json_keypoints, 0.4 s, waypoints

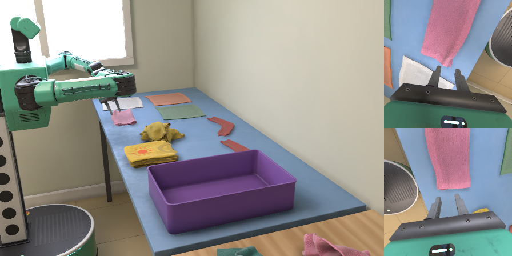R 467 46 87, 29 0 -96, 96 -1 29, 35. L 464 270 82, 29 1 -96, -95 -14 -29, 35. Base. Camera 187 -2062 740, 30 89 -34, 94 -33 -2
{"right": {"points": [431.4, 46.3, 201.9, 440.2, 46.6, 79.1, 492.9, 46.0, 95.2]}, "left": {"points": [429.7, 268.2, 197.4, 437.9, 266.1, 74.5, 490.4, 273.8, 90.3]}, "base": [0.0, 0.0, 0.000]}

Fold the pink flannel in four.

{"right": {"points": [485.7, -32.9, 241.6, 478.0, -32.7, 118.7, 532.4, -33.2, 127.7]}, "left": {"points": [465.2, 240.2, 210.9, 461.7, 225.0, 88.8, 506.4, 256.8, 96.1]}, "base": [0.1, 0.2, 0.000]}
